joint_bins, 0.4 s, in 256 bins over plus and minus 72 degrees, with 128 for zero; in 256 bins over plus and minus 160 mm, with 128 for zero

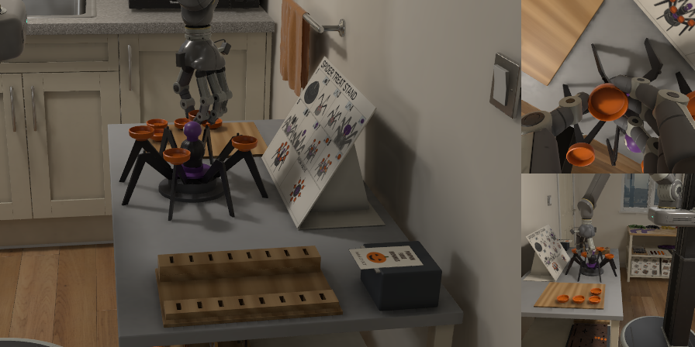R joints -36 48 -27 113 32 32 27, 547 100 157, 3 -3 -100, 57 -82 5, 49, tips 0 -37 175, 30 16 177, 0 36 178, -30 19 178. Torso joints 919. Base. Camera 263 -1825 781, 20 91 -37, 98 -21 3

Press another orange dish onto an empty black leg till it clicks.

126 133 127 122 127 132 131 58 128 128 128 128 128 128 128 128 128 128 128 128 128 128 128 128
